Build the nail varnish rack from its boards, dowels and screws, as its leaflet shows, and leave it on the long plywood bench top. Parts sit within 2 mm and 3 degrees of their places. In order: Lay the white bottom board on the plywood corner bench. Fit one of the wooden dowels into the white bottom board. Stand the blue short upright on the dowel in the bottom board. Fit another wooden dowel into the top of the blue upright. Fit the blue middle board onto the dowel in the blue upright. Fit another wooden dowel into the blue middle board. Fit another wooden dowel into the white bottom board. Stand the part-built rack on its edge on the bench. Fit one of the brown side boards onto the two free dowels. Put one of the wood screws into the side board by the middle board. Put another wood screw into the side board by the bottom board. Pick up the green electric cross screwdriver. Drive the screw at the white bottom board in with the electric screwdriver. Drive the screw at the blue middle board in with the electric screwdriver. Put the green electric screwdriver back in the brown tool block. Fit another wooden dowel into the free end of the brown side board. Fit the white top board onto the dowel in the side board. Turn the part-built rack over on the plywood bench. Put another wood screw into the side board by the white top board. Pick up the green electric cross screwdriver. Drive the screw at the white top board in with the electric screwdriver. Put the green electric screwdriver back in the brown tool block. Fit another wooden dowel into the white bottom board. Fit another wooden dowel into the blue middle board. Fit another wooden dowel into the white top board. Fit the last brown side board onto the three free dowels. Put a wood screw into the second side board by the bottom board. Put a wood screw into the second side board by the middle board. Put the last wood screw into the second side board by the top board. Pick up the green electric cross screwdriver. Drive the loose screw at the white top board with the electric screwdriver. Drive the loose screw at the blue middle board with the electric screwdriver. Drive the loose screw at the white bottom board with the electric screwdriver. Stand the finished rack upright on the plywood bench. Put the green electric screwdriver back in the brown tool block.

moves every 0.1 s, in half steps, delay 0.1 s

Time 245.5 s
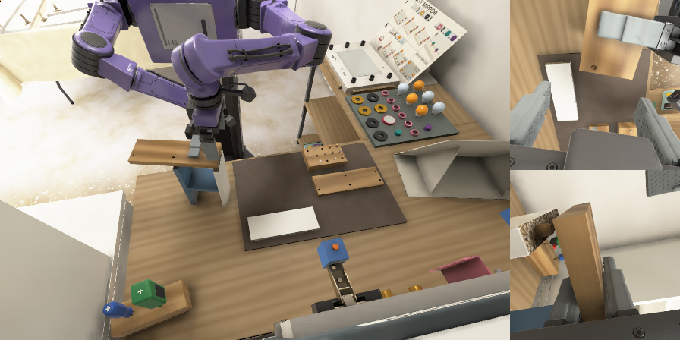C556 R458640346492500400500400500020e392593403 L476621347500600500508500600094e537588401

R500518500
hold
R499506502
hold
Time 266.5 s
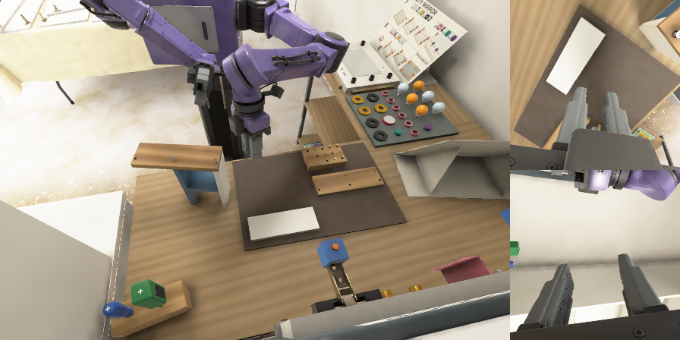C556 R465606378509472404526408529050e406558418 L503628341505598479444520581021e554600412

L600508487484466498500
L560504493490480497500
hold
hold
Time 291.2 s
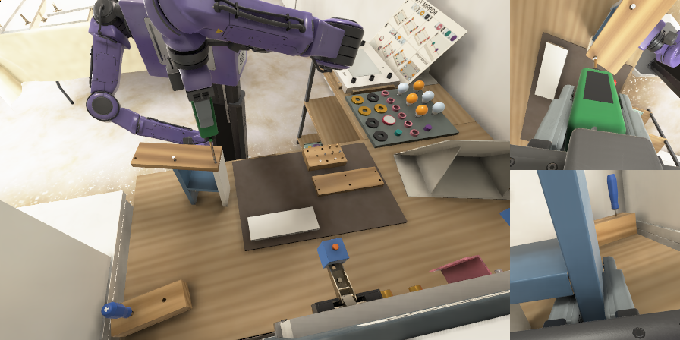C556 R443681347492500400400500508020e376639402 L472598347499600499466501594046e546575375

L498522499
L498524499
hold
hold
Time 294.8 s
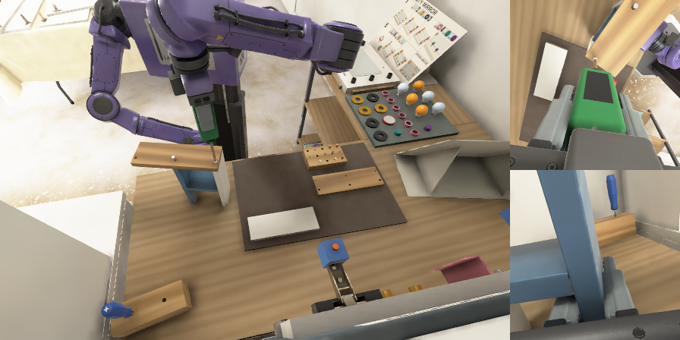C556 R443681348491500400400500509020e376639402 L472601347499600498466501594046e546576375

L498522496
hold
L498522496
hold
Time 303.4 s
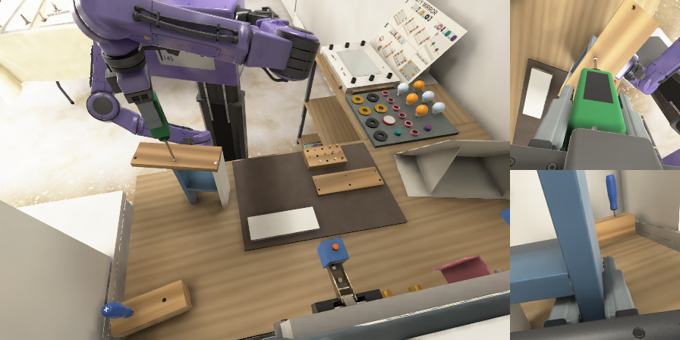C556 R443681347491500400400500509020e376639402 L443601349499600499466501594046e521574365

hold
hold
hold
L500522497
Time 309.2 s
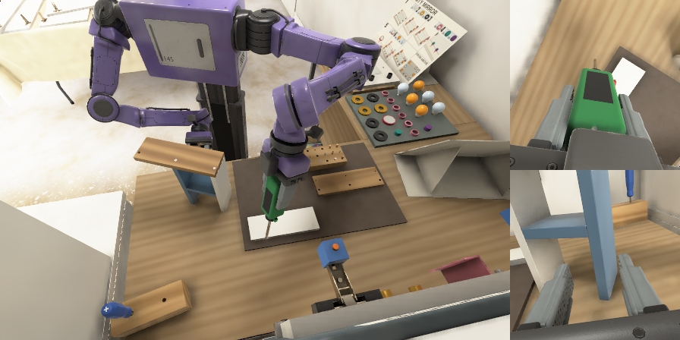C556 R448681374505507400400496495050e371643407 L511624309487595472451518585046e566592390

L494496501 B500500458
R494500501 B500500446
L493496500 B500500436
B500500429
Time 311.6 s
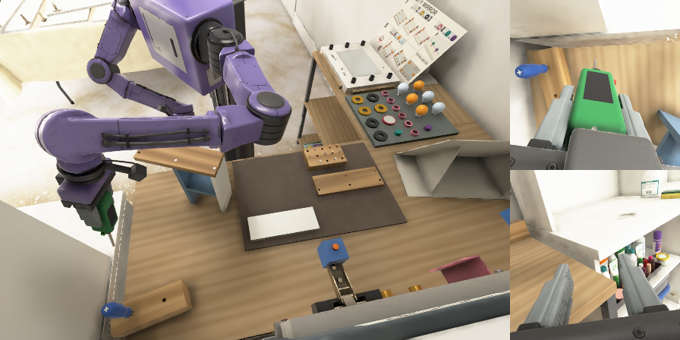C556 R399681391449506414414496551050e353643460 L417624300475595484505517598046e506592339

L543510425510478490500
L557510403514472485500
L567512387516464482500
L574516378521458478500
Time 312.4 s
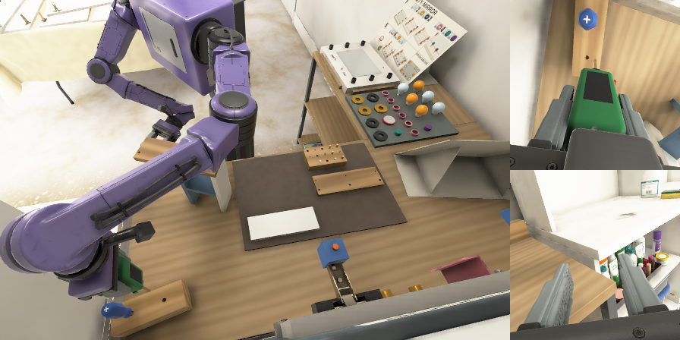C556 R398681390449507414414496551050e353643460 L436632268496600498470500595046e490589336

L510556487
L504536498
L502516501500500500500
hold
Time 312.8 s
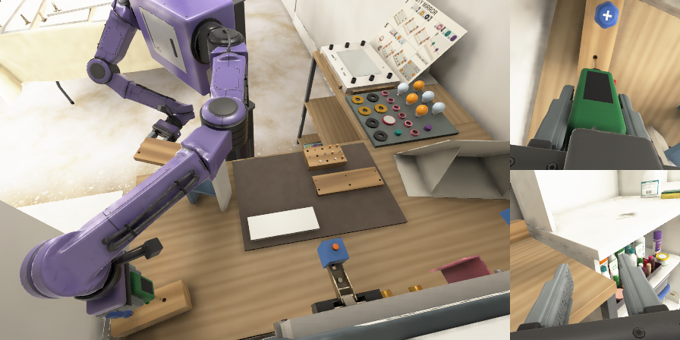C556 R399681390449507414414496551050e353643460 L438641265498600500466500594046e486592335

L499498502
hold
hold
L499510502501500498500
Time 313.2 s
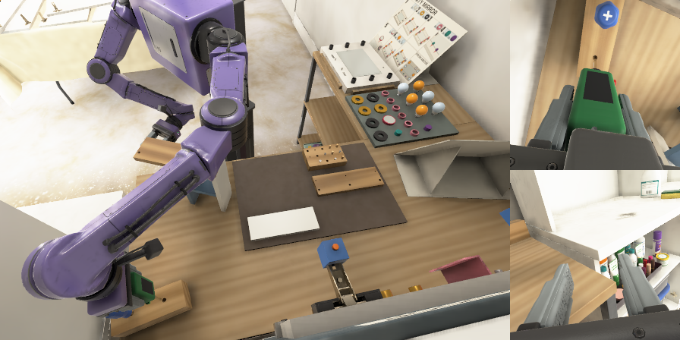C556 R398681390449507414414496551050e353643460 L438641265498600500466500594046e485592335

L498522503501500496500
L498532503
L499534502
L500534500
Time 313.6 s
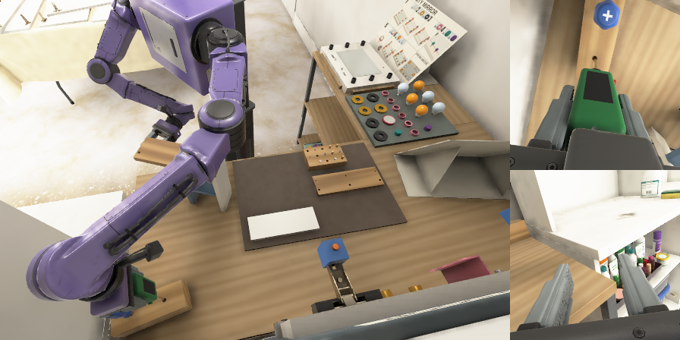C556 R399681390449507414414496551050e353643460 L437645265500600500466500594046e484593335

L502538501
L502546501
L500564500
L498560499
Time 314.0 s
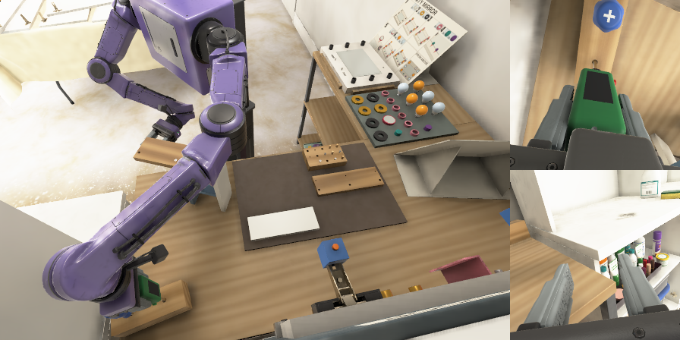C556 R399681391449506414414496551050e353643460 L438653265500600500466500594047e485596335

L499554502
L500532503
hold
hold
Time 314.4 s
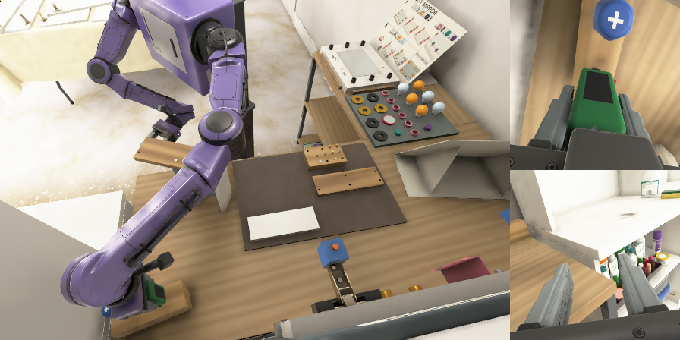C556 R399681390449507414414496551050e353643460 L437661265500600500466500594046e484600335

hold
L500500500502500501520
hold
L499500502
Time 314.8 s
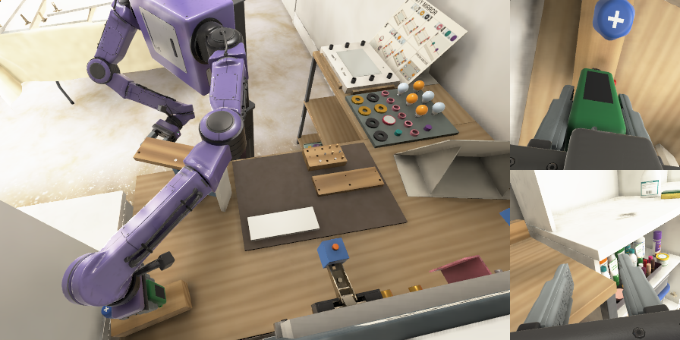C556 R399681391449506414414496551050e353643460 L438661265500600500466500594046e484600335

hold
hold
L499500502500500500500
hold
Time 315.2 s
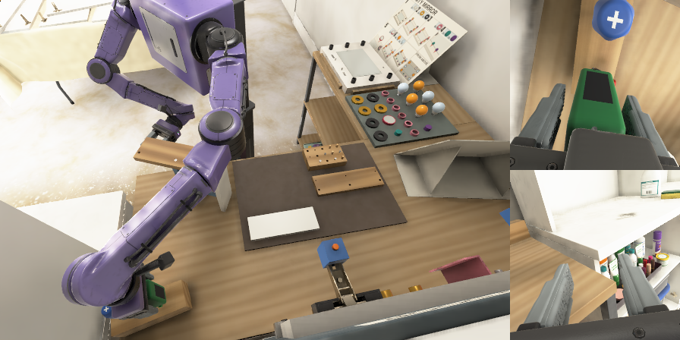C556 R399681391449506414414496551050e353643460 L437661265500600500466500594066e484600335

hold
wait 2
L502496501
L502474501
L500450500
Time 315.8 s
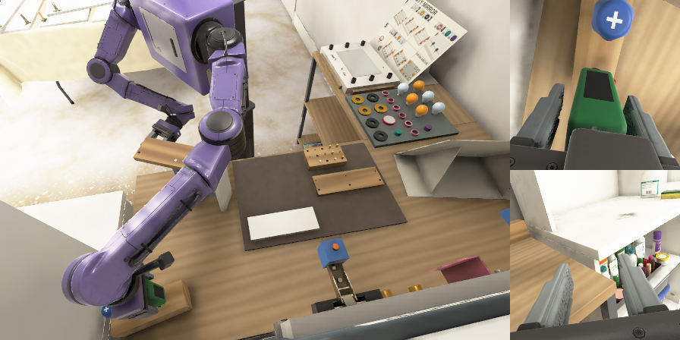C556 R399681391449506414414496551050e353643460 L437661265500600500466500594066e484600335

L500428500
L499418502
L502412501
L505412504497502500500
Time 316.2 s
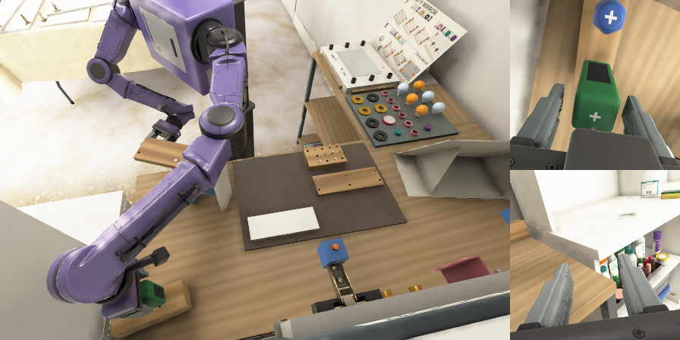C556 R399681391449506414414496551050e353643460 L438652265500600500466500594066e485596335

L518420513490508500500
L532434524482514501500e588492509
L556470539469522502500e640508527
L573506552459528502500e668524546
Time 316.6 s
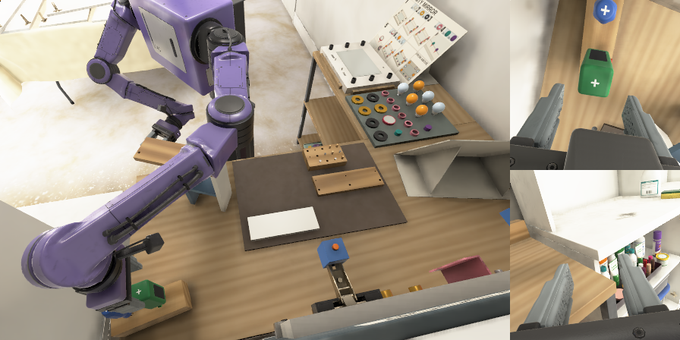C556 R398681390449507414414496551050e353643460 L440638267500600495469504595066e491591336

L589542564450536503500e689526571
L595564576448540503500e687524600
L599578581446540505500e676514622
L598584586449538504500e655506636
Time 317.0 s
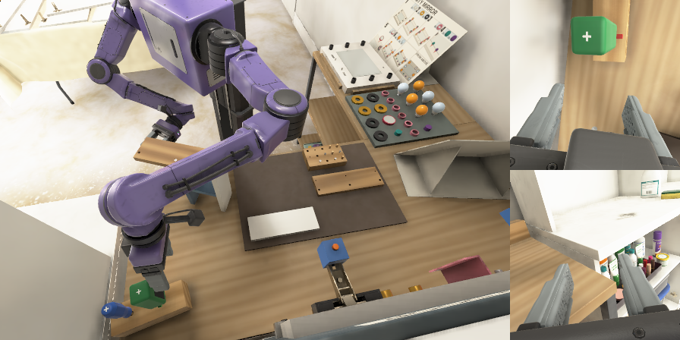C556 R398681390449506414414496551050e353643460 L453642276496595469487530594066e521595346

L595586586452536504500e630496647
L593584587455534504500e608490653
L593580587458534503500
L591574585460532503500
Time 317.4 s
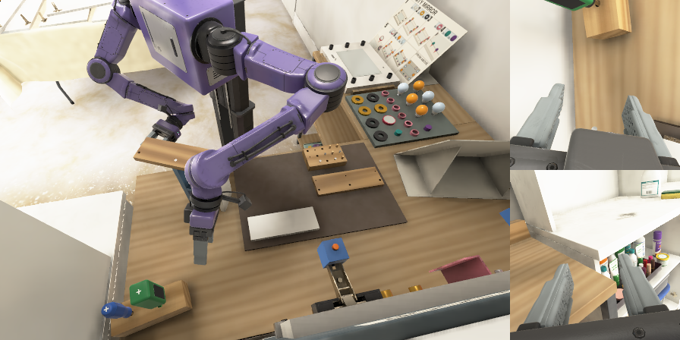C556 R399681391449506414414496550050e353643460 L470656290485582444505557582066e544595370

L577558575466528502500
L558544559473522502500
L532526537483514502500
L515514516
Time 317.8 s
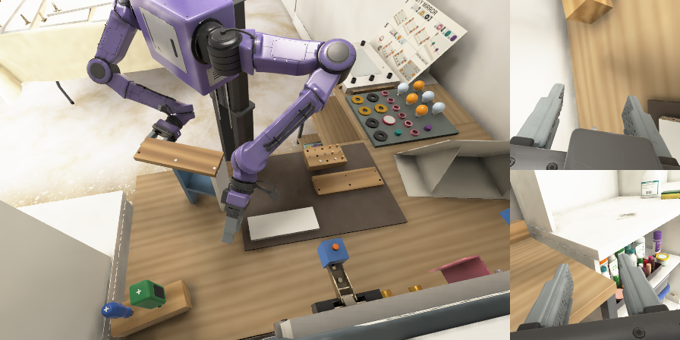C556 R399681391449506414414496551050e353643460 L484667303474568431517573566066e553596394

hold
hold
hold
hold
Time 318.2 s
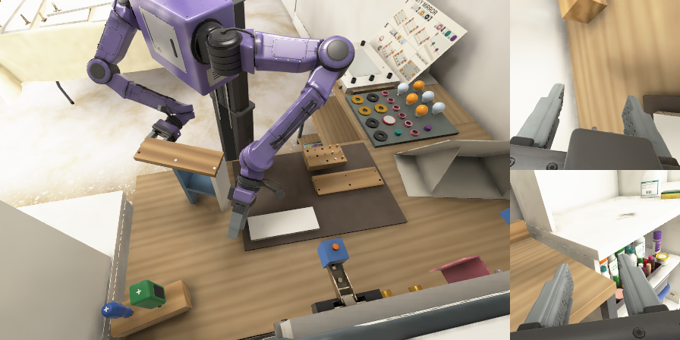C556 R398681391449507414414496551050e353643460 L486669305471565430518575563066e554598399

B500500503
B500500513
B500500527
L504500501 B500500542
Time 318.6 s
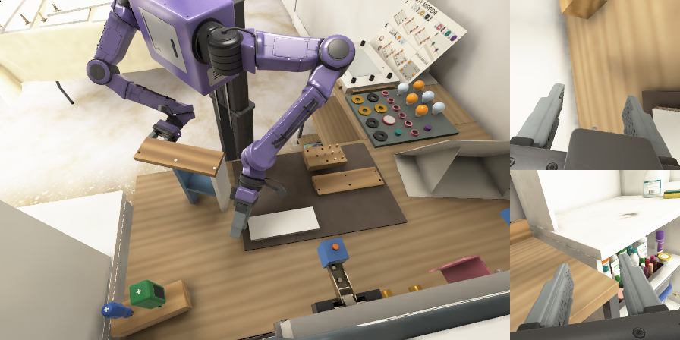C556 R400681389451507413413496549050e353643459 L489668306473566429517575564066e555598400

R503500500 B500500554
L506498502500498500500 B500500564
R503500500 B500500571
B500500576
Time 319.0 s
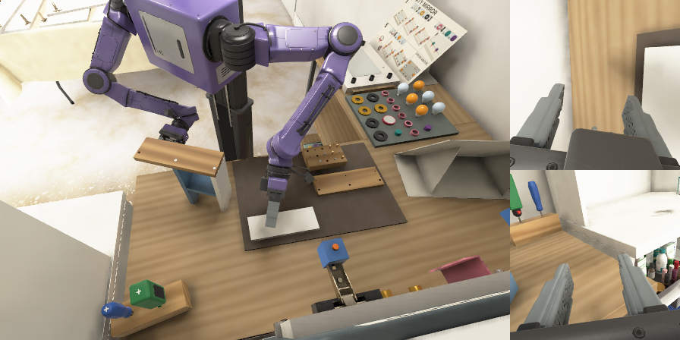C556 R413681382466506406406496534050e355643444 L515668314485566426506575566066e563597416

B500500578
B500500577
B500500572
B500500565
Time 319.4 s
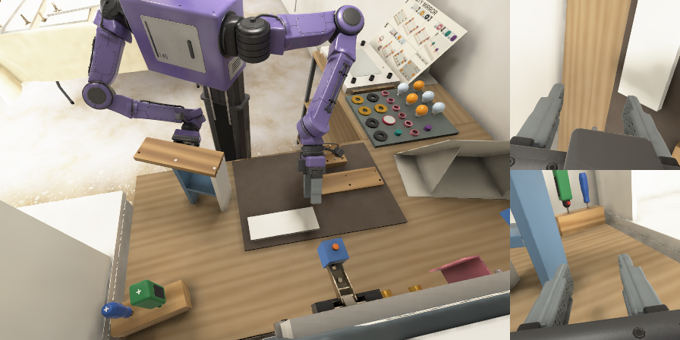C556 R432681376487506401401496512050e362643424 L546668332502566425491575565066e571597442

B500500556
B500500545
L498500499 B500500532
R497500500 L497500498 B500500517
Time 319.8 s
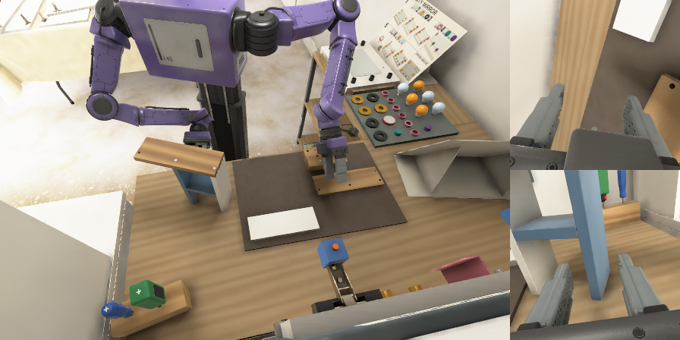C556 R446681374503506400400496497050e370643409 L565668348513566426481575563066e572597462

hold
R496500499 L495500496500502500500
hold
hold
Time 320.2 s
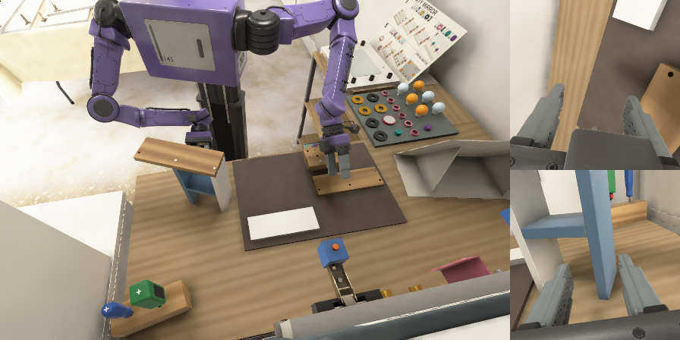C556 R447681374505506400400496495050e371643407 L567668350515566426480575563066e573598466

hold
hold
R500498500500500510500 L500504513510500500500
R500498500500500520500 L501506528519500502500
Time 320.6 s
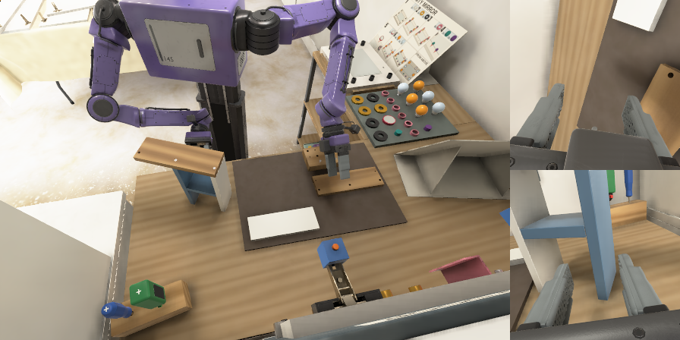C556 R447681374505506400400496495050e371643407 L567668350514566426481575563066e573598466

R500496500500500530500 L505510544527500500500
R499494502501500538500 L506514555533498502500
R497492500500500550500 L510520577543500502500
R497490500501500563500 L512526601555502504460e489398482
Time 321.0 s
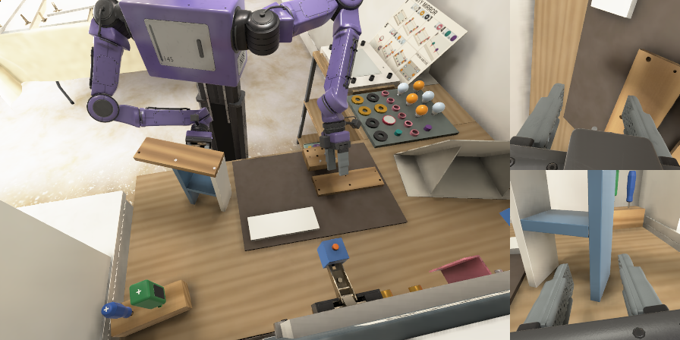C556 R447681374503507400403478495050e371643407 L568670357514577437480564574066e573589464

R497488500501498573500 L517526625564504505460e481390476
R497486500501498578500 L520520640568506509460
R497486500502498581500 L524512648569508511482
R498486499503500582500 L525506646566510515500
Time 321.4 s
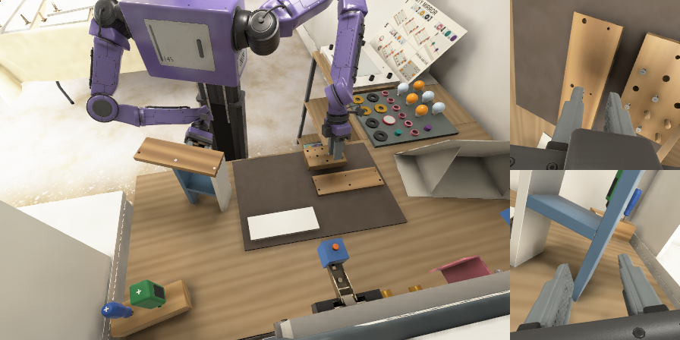C556 R447679374501508400420440494050e371643407 L570674378510594468480533592022e570572461

R498486499503498582500 L521514626554510515500e482456487
R498486499503498582500 L515526596540508513500
R498488499503498582500 L510540557524504508500
R498488499503498582500 L505544526
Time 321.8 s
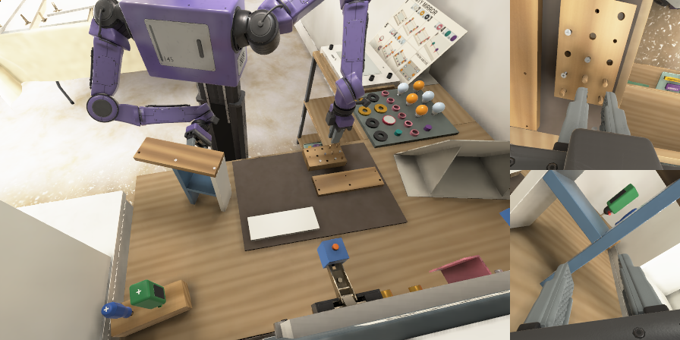C556 R446676374497509400457410493050e371644408 L574677398501600497484503599019e567563460

R498488499503498582500 L503534510
R497488498503498582500 L500518503
R497488498503498582500
R497488498502496581500
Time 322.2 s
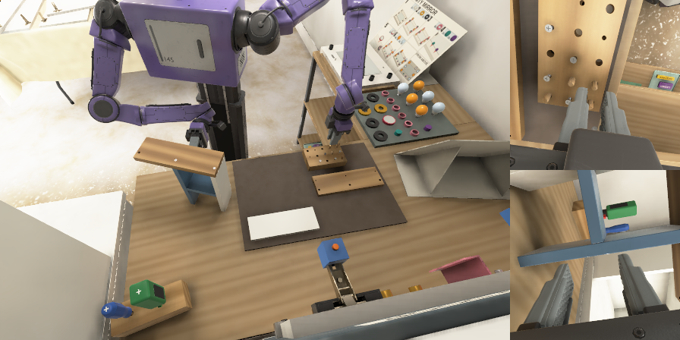C556 R446674373494509401503400491050e371646409 L574683400500600500484500599019e569566457

R498486496502496581500
R498486496503498582500
R498486496503498582500
R498486496503498582500
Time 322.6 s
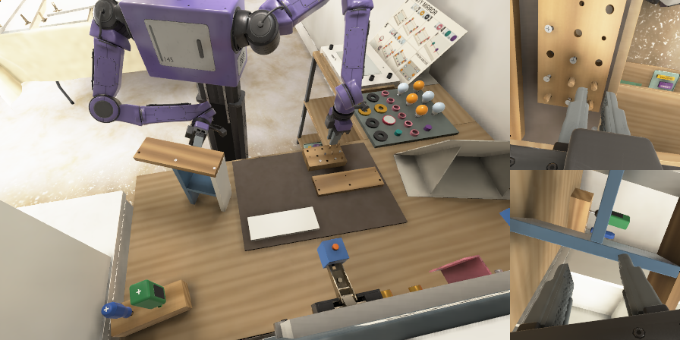C556 R446672373492507401549413490050e370647411 L574683400500600500484500599019e569566456

R498486496502498584500
R498486496502498584500
R499484494503500582500
R499484494502500581500
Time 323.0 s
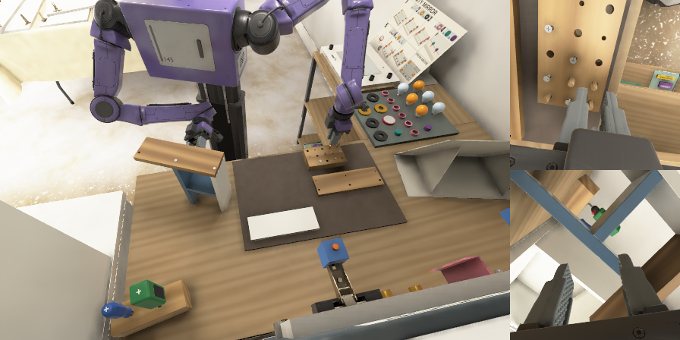C556 R445670372491504400584447490050e370649413 L574683400500600500484500599019e569566456

R499484492503500580500
R498486489502498574500
R497488478504500555500
R497492468501500536500
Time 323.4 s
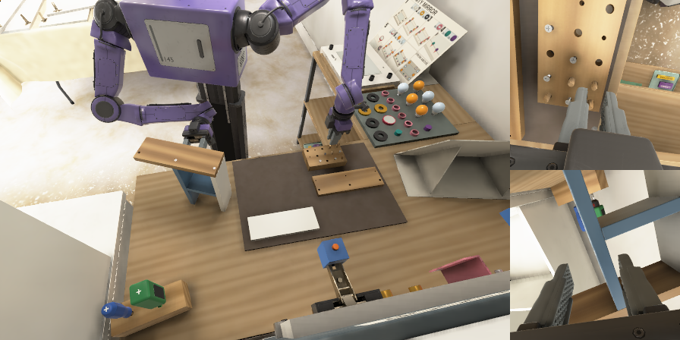C556 R445667370490501400599489490050e369650415 L574683400500600500484500599019e569566456

R496496472
R498498483
hold
hold
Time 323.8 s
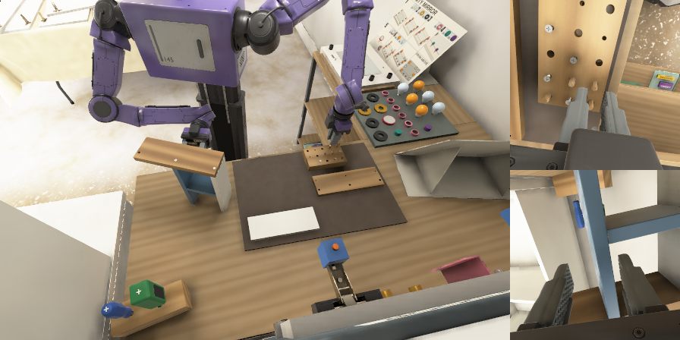C556 R445666366490500400600500490050e369649413 L574683400500600500484500599019e569566456

hold
R498500479500506500500 L500520500
R495500454500512500500 L501538498
R494500431500518500500 L501550498
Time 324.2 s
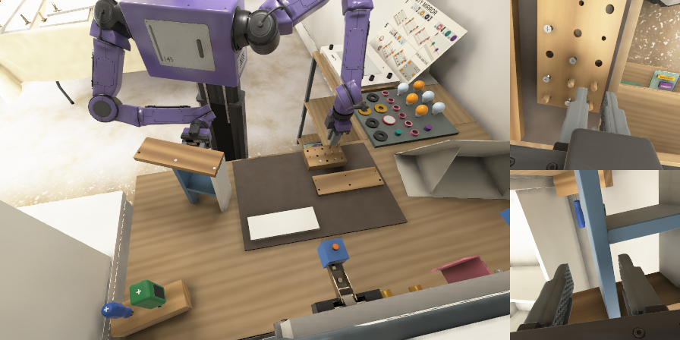C556 R445666365489500401599500489050e369649413 L574684400500600500484500599019e569566456

R494500421500520500500 L501546498e519522472
R493500425502518501500 L500532500
R493500435501516498500
R494500458501510498500
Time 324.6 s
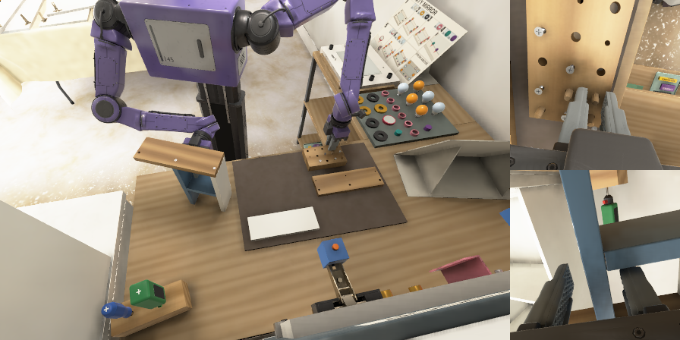C556 R444666352478500403597500478050e374647409 L574691400500600500484500599019e573570452

hold
hold
hold
hold
R500500500500500500460 L498500499500500500482
